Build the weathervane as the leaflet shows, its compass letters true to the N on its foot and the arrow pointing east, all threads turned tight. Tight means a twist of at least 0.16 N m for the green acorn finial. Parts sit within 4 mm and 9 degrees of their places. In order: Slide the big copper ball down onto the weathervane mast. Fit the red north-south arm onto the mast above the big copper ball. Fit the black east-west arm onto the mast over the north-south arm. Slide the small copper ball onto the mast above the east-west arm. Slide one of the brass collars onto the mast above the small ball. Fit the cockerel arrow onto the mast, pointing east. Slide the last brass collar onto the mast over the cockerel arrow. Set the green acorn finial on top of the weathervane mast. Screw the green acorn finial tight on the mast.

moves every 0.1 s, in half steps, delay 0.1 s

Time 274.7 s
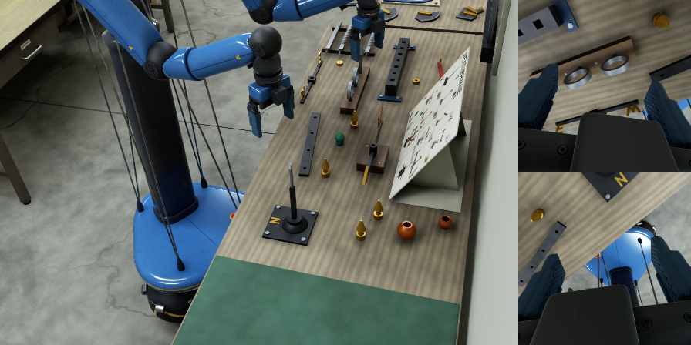C541 R490726556500600500424500435094e421693587 L562747668500600500424500435094e485706677

hold
R483502501496500495500 L493496485499498498500
R456506499491500489500 L483490460498496497500
R436514497486500483500 L472482436495492497500
R429518495481500477500 L464478416492488493500
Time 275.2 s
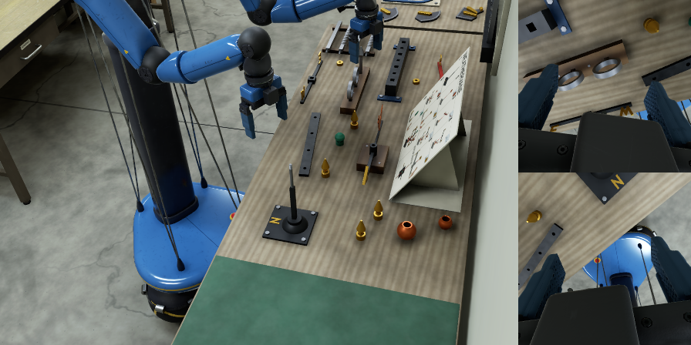C541 R484727556506600495424501435094e416697589 L560746663501600499425500433094e483707676

R429518495478498472500 L461476406491486492500
R432514495476498470500 L462476405491484492500
R428502496476498473500 L464476406491484492500
R418490499477498475500 L467476407491484489500
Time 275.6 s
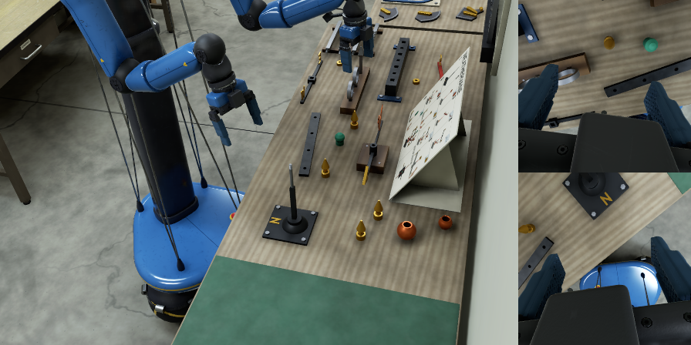C541 R469731554527594479425507434094e393709599 L552741642508599493434500425094e477709672

R406482501482500484500 L469476410493486491500
R397478503489502493500 L468476415492488493500
R397482503498502501500 L474480432493490495500
R401490504505502509500 L481486451496494495500
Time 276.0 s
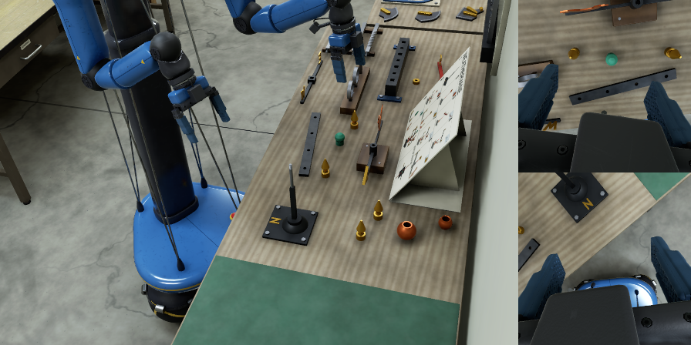C541 R447726555536588469426507433094e370713611 L545735623515598489442500419094e473709668

R417498505506500511500 L490492472
R443502505 L497498490
R468504502 L502500499498500501500
R488502502
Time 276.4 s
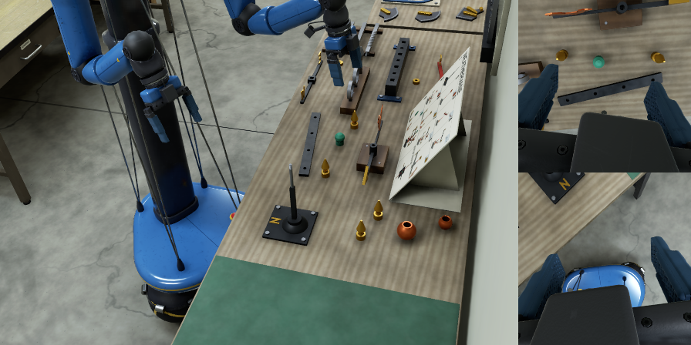C541 R431726556532590472426505433094e361712618 L543734618517598489443500418094e473709666

R497500500
hold
hold
hold
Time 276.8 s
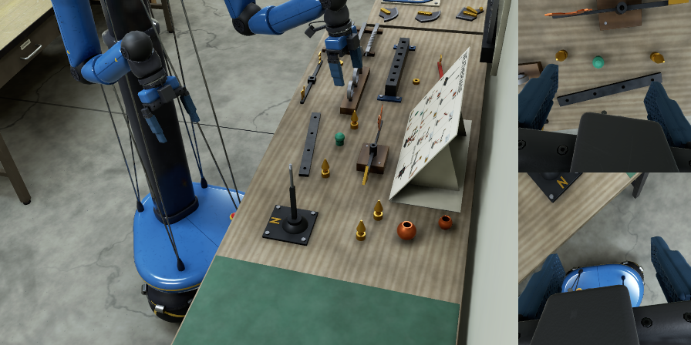C541 R431726556532591472426505433094e360712619 L543734618517598488443500418094e473709666

hold
B504500498
B511500494
B518501491
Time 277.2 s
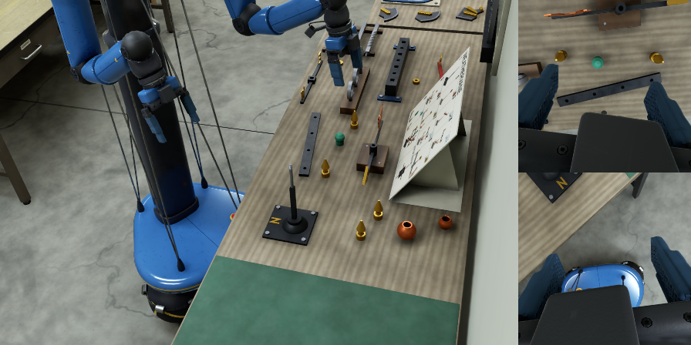C541 R431726555532590471426505433094e361712619 L543734617517598488443500418094e473709666

B523501488
B528501485
B532500483
B535500482
